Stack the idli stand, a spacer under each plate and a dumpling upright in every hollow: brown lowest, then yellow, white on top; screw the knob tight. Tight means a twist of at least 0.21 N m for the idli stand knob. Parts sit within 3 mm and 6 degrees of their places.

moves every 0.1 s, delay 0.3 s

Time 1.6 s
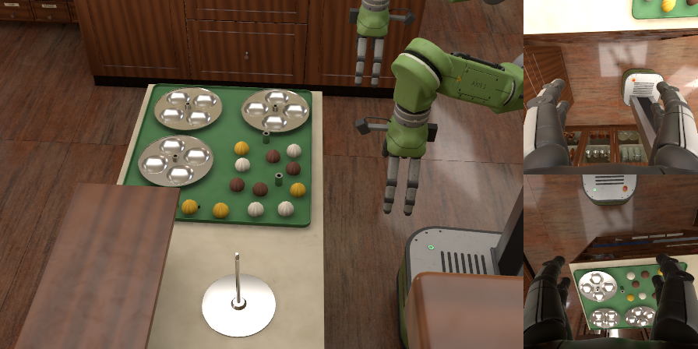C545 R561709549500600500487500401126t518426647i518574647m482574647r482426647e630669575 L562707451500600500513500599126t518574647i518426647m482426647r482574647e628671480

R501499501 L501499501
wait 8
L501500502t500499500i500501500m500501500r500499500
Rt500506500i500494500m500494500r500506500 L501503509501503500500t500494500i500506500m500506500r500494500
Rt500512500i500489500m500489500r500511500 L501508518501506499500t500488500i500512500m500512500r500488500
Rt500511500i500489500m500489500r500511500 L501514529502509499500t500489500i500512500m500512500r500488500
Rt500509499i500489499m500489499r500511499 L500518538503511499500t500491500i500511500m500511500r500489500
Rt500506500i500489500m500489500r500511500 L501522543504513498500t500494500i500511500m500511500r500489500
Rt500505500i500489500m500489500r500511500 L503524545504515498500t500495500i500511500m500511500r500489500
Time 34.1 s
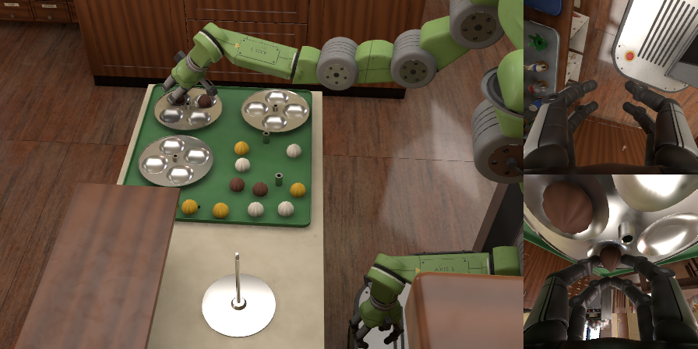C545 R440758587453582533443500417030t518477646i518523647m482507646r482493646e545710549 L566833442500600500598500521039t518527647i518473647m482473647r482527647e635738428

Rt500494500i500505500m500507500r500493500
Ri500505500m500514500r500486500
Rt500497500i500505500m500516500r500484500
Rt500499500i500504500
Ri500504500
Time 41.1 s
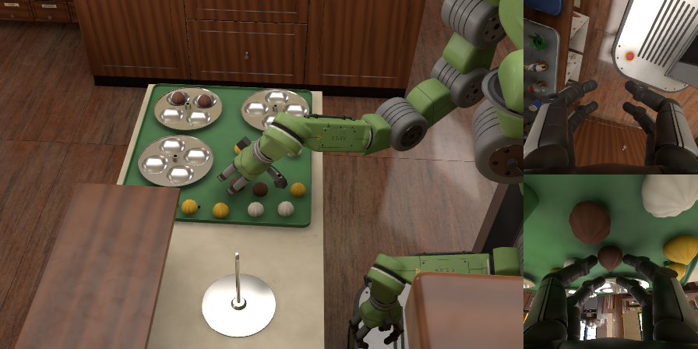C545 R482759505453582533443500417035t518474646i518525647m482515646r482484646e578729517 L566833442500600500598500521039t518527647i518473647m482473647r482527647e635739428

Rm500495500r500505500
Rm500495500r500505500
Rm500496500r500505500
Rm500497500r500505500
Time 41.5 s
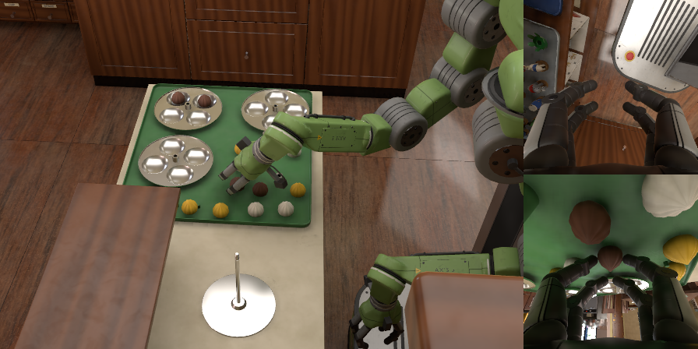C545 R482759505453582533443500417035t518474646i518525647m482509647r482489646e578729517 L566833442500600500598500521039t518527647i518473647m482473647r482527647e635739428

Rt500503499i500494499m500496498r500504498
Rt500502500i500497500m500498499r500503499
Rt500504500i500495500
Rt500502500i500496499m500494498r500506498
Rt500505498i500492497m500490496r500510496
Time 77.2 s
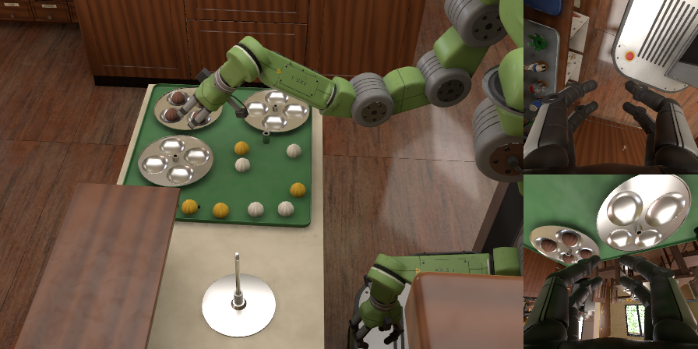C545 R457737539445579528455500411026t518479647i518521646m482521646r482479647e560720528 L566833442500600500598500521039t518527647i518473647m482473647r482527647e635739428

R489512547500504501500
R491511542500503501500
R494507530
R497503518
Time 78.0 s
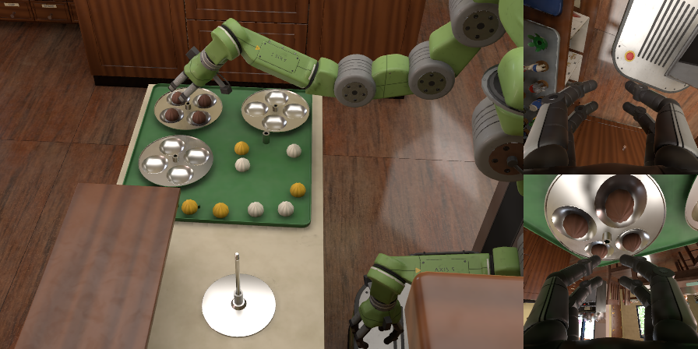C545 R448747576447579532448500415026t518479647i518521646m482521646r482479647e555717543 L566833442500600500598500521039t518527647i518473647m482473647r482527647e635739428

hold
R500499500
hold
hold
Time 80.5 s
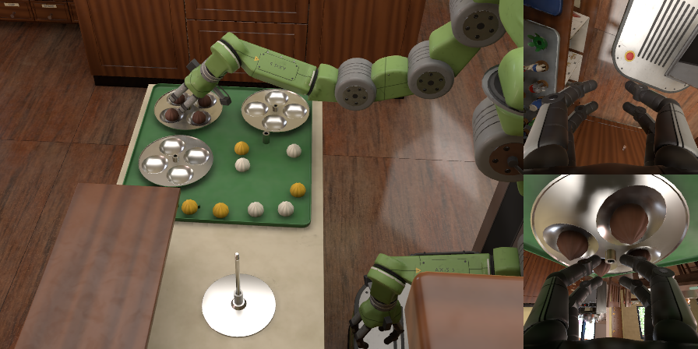C545 R448757577448579532448500415026t518479647i518521646m482521646r482479647e555720543 L566833442500600500598500521039t518527647i518473647m482473647r482527647e635739428

Rt500505500i500495500m500496500r500505500
Rt500505500m500496500r500505500
Rt500505500i500495500m500496500r500505500
R501499499t500500499i500501500m500496500r500505500
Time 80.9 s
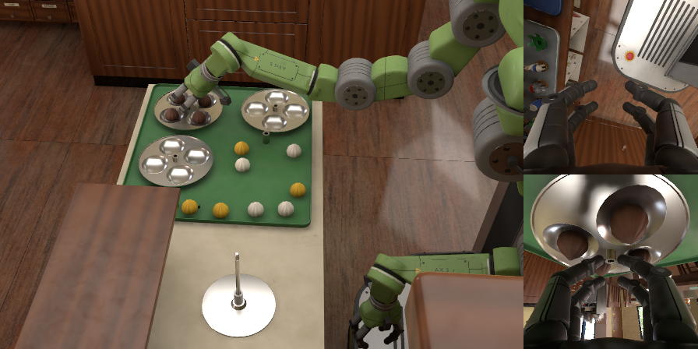C545 R448757577448579532447500415017t518484647i518517646m482517646r482484647e555720543 L566833442500600500598500521039t518527647i518473647m482473647r482527647e635739428

Rm500496501r500505500
Ri500500499m500496500r500506499
Rm500495500r500505500
Rt500500501m500494500
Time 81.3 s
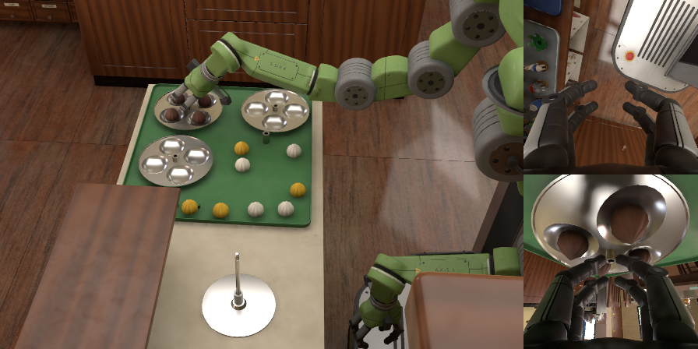C545 R448757577448579533447500415013t518486647i518515647m482512646r482490647e555720543 L566833442500600500598500521039t518527647i518473647m482473647r482527647e635739428

Rt500501500i500499500m500498500r500501500
Rt500505498i500492497m500492496r500508496
R501499500t500510495i500485494m500486492r500514492
Rt500512494i500482492m500483490r500518490
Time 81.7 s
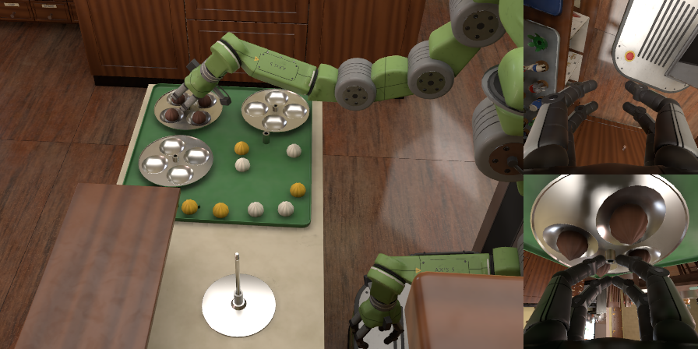C545 R448757577448579532448500415012t518486646i518514646m482507647r482495647e555720543 L566833442500600500598500521039t518527647i518473647m482473647r482527647e635739428

Ri500484493
Rt500512495i500483493
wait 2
R501491500
R501483500
R501474500
R502469498
R504468492
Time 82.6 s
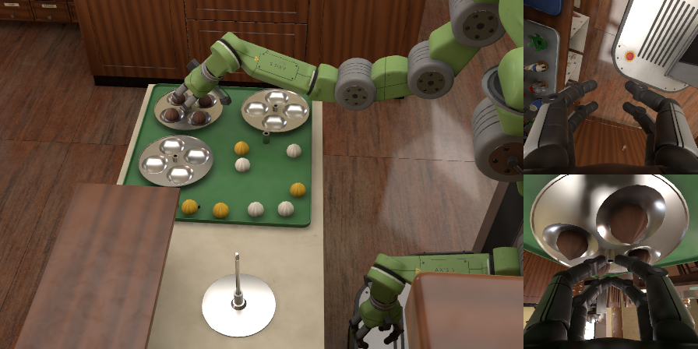C545 R448755577448579532447500415010t518487646i518513646m482506646r482496646e555720543 L566833442500600500598500521039t518527647i518473647m482473647r482527647e635739428

R507473485500499500500
R512480475500496500500
R516485466500493500500
R520486459500492500500
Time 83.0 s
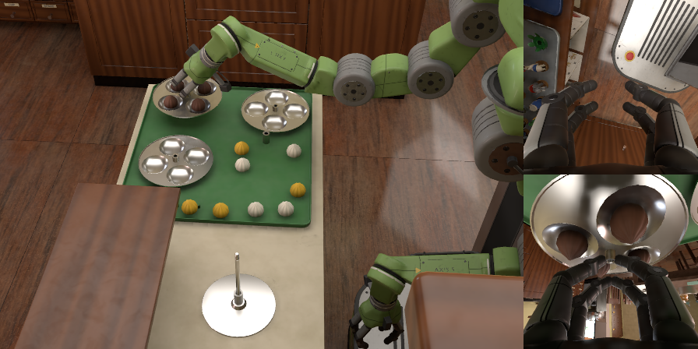C545 R448744576447579532447500415010t518487646i518513646m482506646r482496646e554717543 L566833442500600500598500521039t518527647i518473647m482473647r482527647e635739428

R522486455500492499500
R522486452500492499500
R522486452500492500500
R522486451500492500500
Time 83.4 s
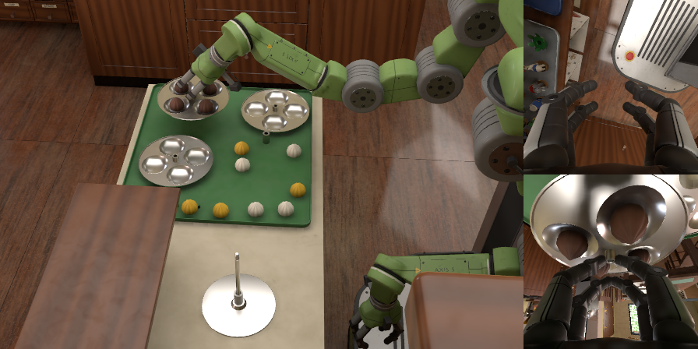C545 R456736559444578527457500410010t518487646i518513646m482506646r482496646e561720536 L566833442500600500598500521039t518527647i518473647m482473647r482527647e635739428

R522487451500492499500
R523486452500492499500
R523486452499492499500
R522487452499492499500e512494486 Le500501500
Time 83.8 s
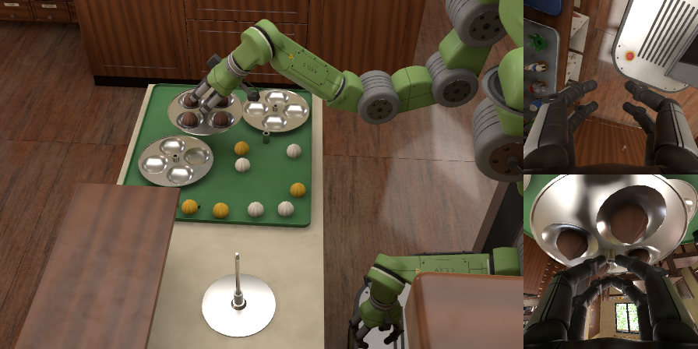C545 R463731540441578521466500406010t518487646i518513646m482506646r482496646e566721531 L566833442500600500598500521039t518527647i518473647m482473647r482527647e635739428

R522486452500492499500
R522486451500491500500
R521486451500491500500
R520487451500491499500
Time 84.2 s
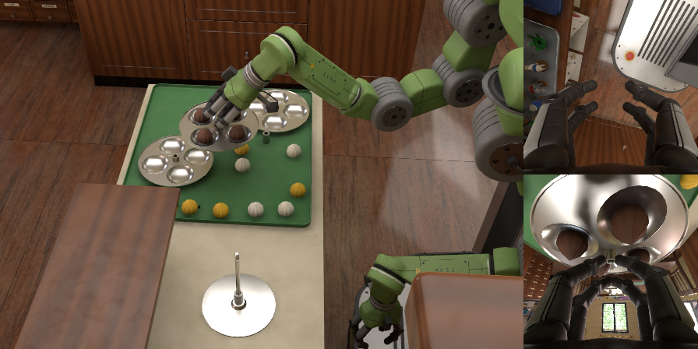C545 R473725519439578514478500402010t518487646i518513646m482506646r482496646e572720524 L566833442500600500598500521039t518527647i518473647m482473647r482527647e635739428

R518488451500490499500
R516489450499489500500
R514490449499489500500
R511490449500491500500
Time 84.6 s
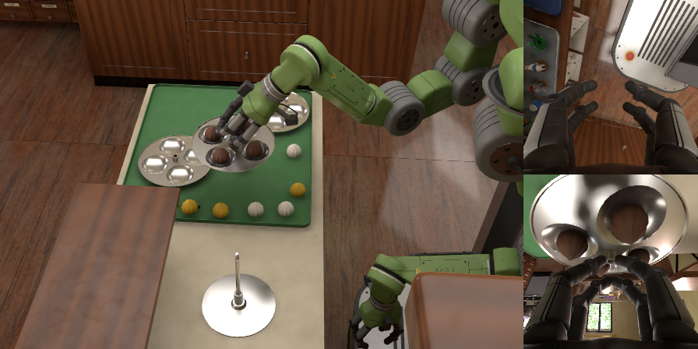C545 R482719494438578505493501400010t518487646i518513646m482506646r482496646e575717515 L566833442500600500598500521039t518527647i518473647m482473647r482527647e635739428

R508491449500492500500
R506492448499493500500
R504494447499493500500t500511496i500483492
R502495447499493500500
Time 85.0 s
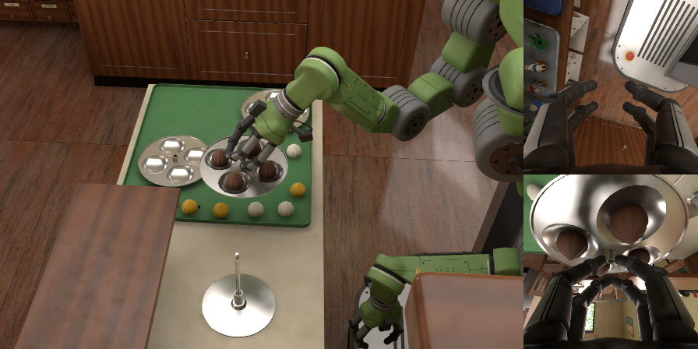C545 R487715474438579497506501400010t518487646i518513646m482506646r482496646e575715509 L566833442500600500598500521039t518527647i518473647m482473647r482527647e635739428

R499495448499492500500
R497496451499492500500
R496497453499493501500
R496498460499493501500
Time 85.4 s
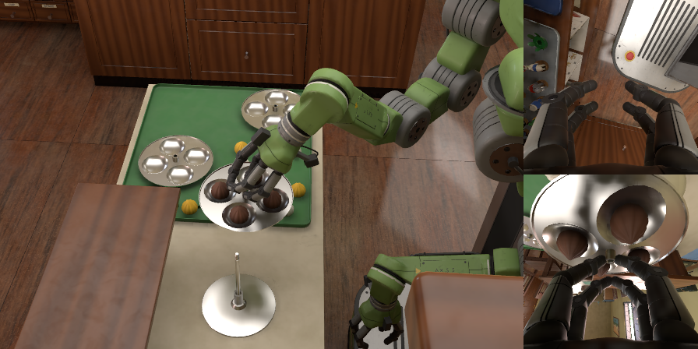C545 R488713450439579491516501401010t519487646i518513646m482506646r482496646e572709497 L566833442500600500598500521039t518527647i518473647m482473647r482527647e635739428

R496498468499494500500
R497498479499496500500
R499498489
R500499495499499501500
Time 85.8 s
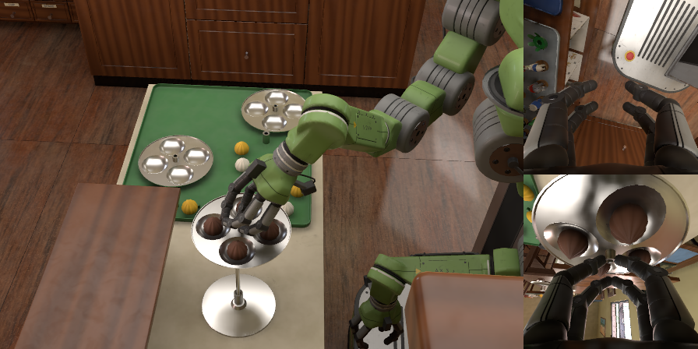C545 R485712429441579484527501404010t519487646i518513646m482506646r482496646e568703487 L566833442500600500598500521039t518527647i518473647m482473647r482527647e635739428

R500498497499499501500
hold
R501499500500499500500
R501499500
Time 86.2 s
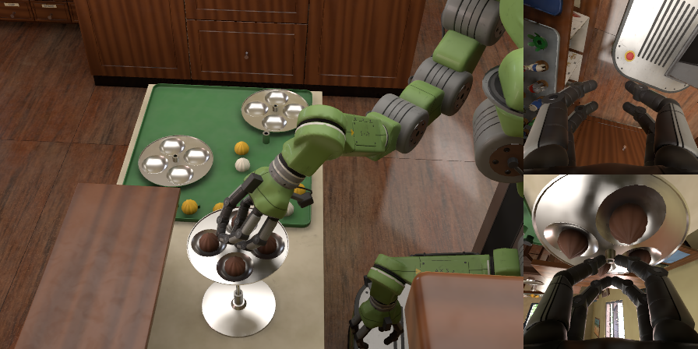C545 R484712422441579482530501405010t519487646i518513646m482506646r482496646e567700483 L566833442500600500598500521039t518527647i518473647m482473647r482527647e635739428

hold
hold
hold
hold
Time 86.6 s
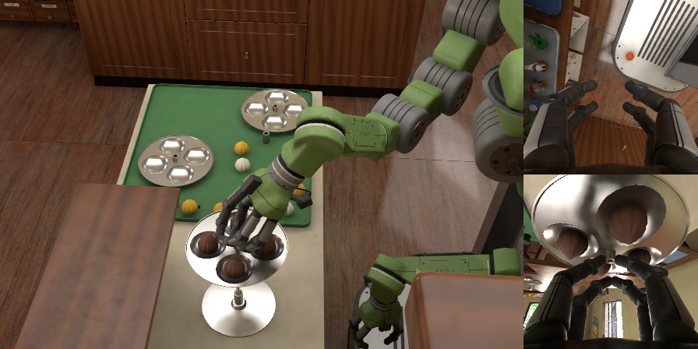C545 R484712421441579481531501405010t519487646i518513646m482506646r482496646e566700483 L566833442500600500598500521039t518527647i518473647m482473647r482527647e635739428

R502498502
hold
hold
hold
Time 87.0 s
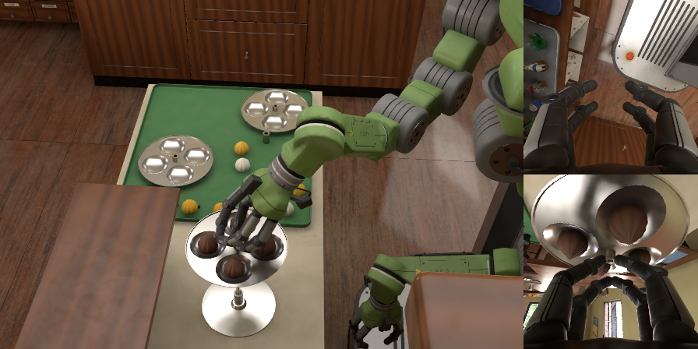C545 R484712421441579481531500405010t519487646i518513646m482506646r482496646e566700483 L566833442500600500598500521039t518527647i518473647m482473647r482527647e635739428

R501504502501501500500
R501509502
R501512501501501500500
R501510501501501501500
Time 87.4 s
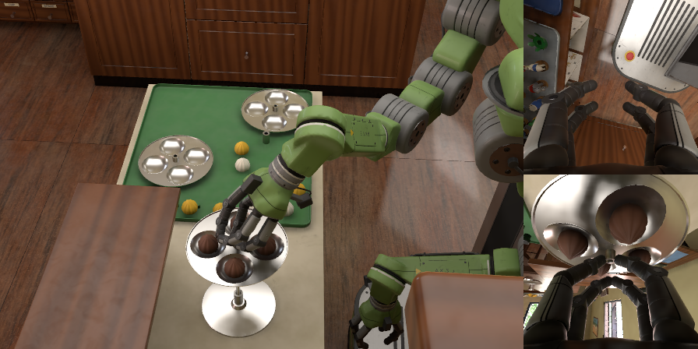C545 R484712421441579481531501405010t519487646i518513646m482506646r482496646e567700483 L566833442500600500598500521039t518527647i518473647m482473647r482527647e635739428

R501507501
R501504500
hold
R503499500
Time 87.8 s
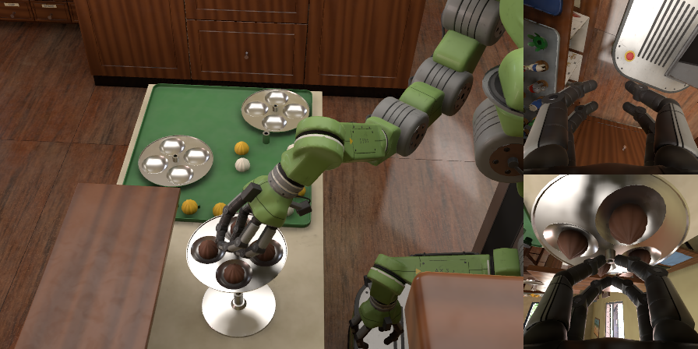C545 R484717421441579483530502405010t519487646i518513646m482506646r482496646e567702483 L566833442500600500598500521039t518527647i518473647m482473647r482527647e635739428

R503498501
R502498503
hold
R500499502
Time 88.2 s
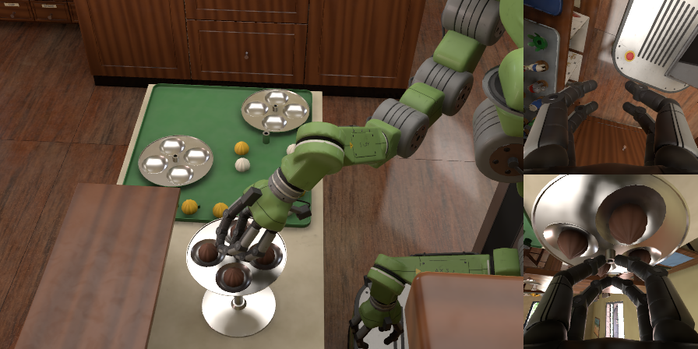C545 R484719421440579484530503405010t519487646i518513646m482506646r482496646e568703483 L566833442500600500598500521039t518527647i518473647m482473647r482527647e635739428

R500501501
R501502500
hold
hold
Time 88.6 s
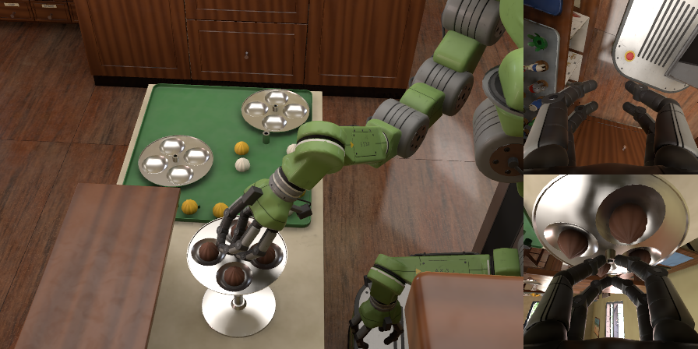C545 R484719422440579484530502405010t519487646i518513646m482506646r482496646e567703484 L566833442500600500598500521039t518527647i518473647m482473647r482527647e635739428

Rt500512495i501484493
R502498501
R502499501
R502506501
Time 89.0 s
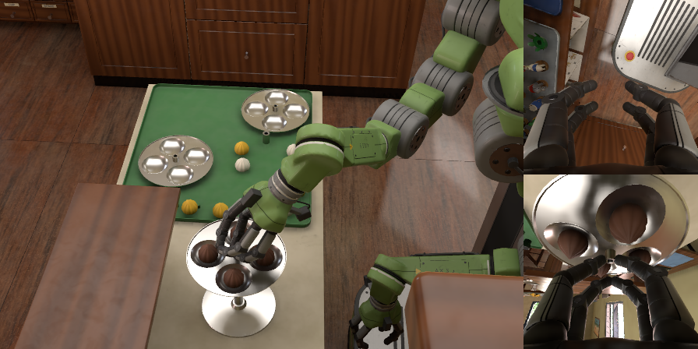C545 R484720421440579484530503405010t519487646i518513646m482506646r482496646e568704484 L566833442500600500598500521039t518527647i518473647m482473647r482527647e635739428

R501515502
R501523502
R501527501
R501530501
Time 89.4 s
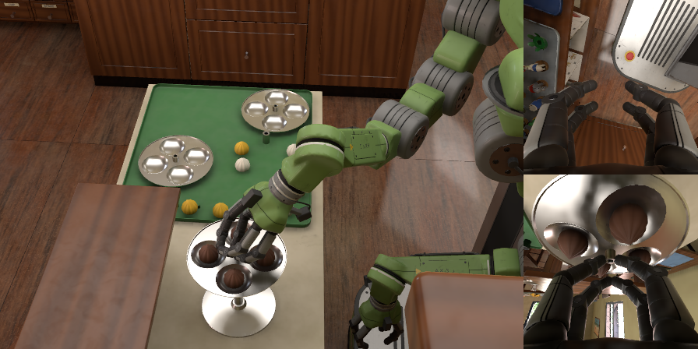C545 R484721421440579484530502404010t519487646i518513646m482506646r482496646e568704484 L566833442500600500598500521039t518527647i518473647m482473647r482527647e635739428

R502530501
R502529501
R502528501
R501522501i501484493
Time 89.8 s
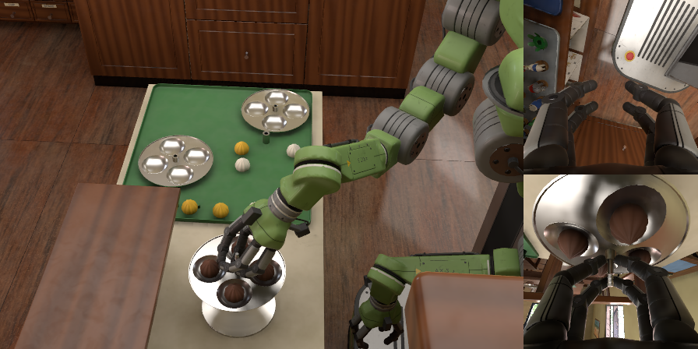C545 R484735421441579484530503404010t519487646i518513646m482506646r482496646e570712486 L566833442500600500598500521039t518527647i518473647m482473647r482527647e635739428

R501516501i501484493
R501511501i501484493
R501507501t500509496i501488495m500487494r500513494
Rt500503499i500496499m500496498r500505498
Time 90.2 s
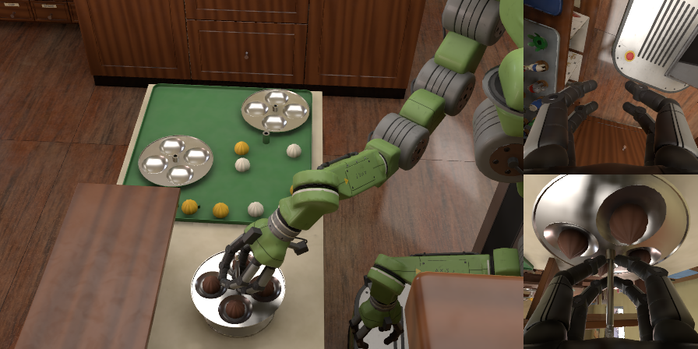C545 R484746421440579484529503404010t519487646i518513646m482506646r482496646e571716487 L566833442500600500598500521039t518527647i518473647m482473647r482527647e635739428

Rt500499500i500501500m500501500r500499500
Rt500499500i500501500m500501500r500499500
Rt500498500i500501500m500501500r500498500
R501500501t500498500i500502500m500502500r500498500
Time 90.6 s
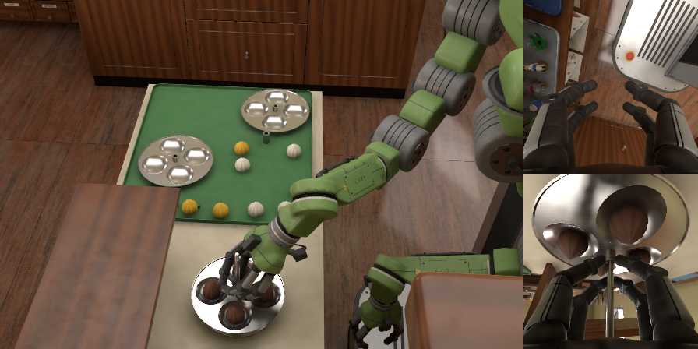C545 R484750421440579484530502405012t519486647i518514646m482508646r482495646e571717488 L566833442500600500598500521039t518527647i518473647m482473647r482527647e635739428

Rt500495500i500506500m500507500r500493500
Rt500494500i500508500m500511500r500486500
Rt500496500i500506500
Ri500502500m500507500
hold
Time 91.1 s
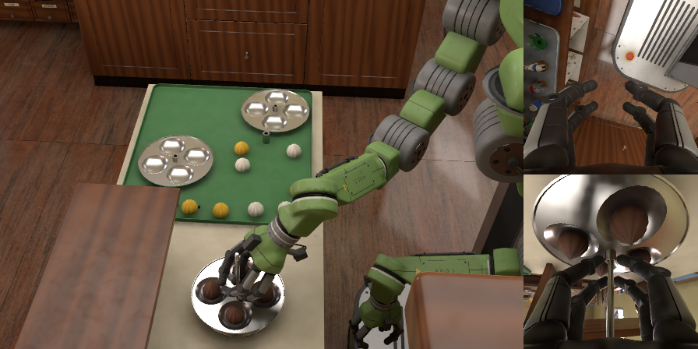C545 R484750421440579484530503405023t519481647i518519646m482514646r482488646e571717488 L566833442500600500598500521039t518527647i518473647m482473647r482527647e635739428

hold
hold
hold
R501489501t500497499i500502500m500503500r500497500
R501478501t500497499
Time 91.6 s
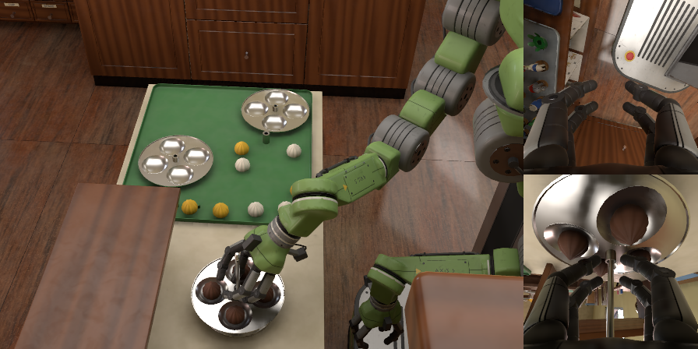C545 R484750421440579484530503405026t519479647i518522646m482521646r482479646e571717488 L566833442500600500598500521039t518527647i518473647m482473647r482527647e635739428

R501467501t500493500i500507500m500507500r500492500
R501459501r500494500
R501453500
R501453501
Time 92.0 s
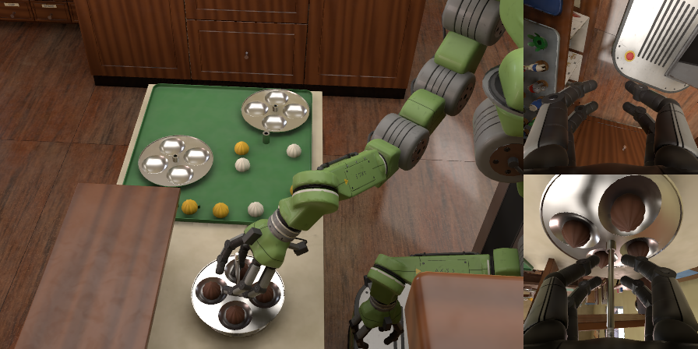C545 R484744422440579484530503405031t519477646i518523646m482523646r482477646e571716488 L566833442500600500598500521039t518527647i518473647m482473647r482527647e635739428

R501453501
R503455505
R509467519500503499500
R515483534500505499500
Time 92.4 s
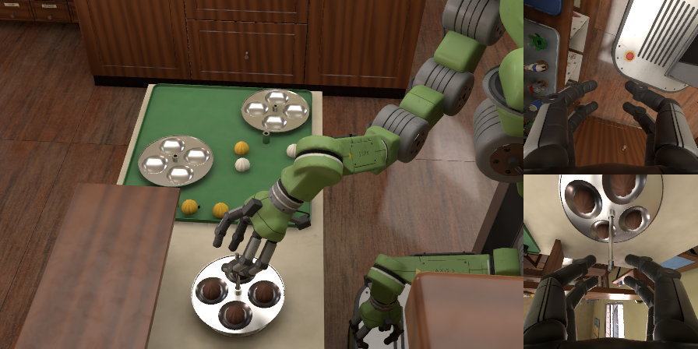C545 R484721422440578483530502405041t519472647i518529646m482528646r482472646e568705484 L566833442500600500598500521039t518527647i518473647m482473647r482527647e635739428

R518500542500505500500
R519513545500505500500
R519521545501508499500e519523527 Le500501500
R518523544501511498500
